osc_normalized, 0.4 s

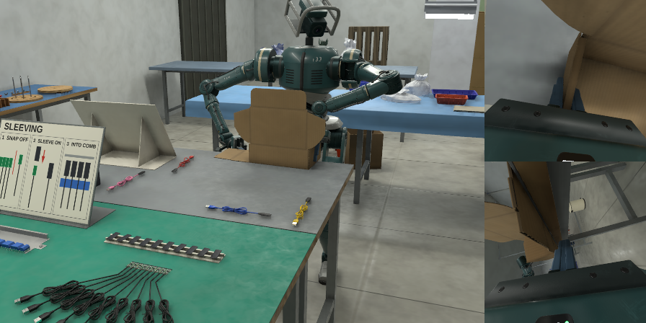R 347 -208 772, 64 75 -16, -10 -13 -99, 0. L 470 136 830, 38 -2 -92, -5 -100 0, 9. Base. Camera 2350 580 1436, -88 -36 -31, -37 93 -2

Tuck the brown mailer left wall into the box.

[0.093, 0.024, 0.000, 0.000, 0.000, 0.000, 1.00, 0.000, 0.000, 0.000, 0.000, 0.000, 0.000, 0.85, 0.000, 0.000, 0.000]
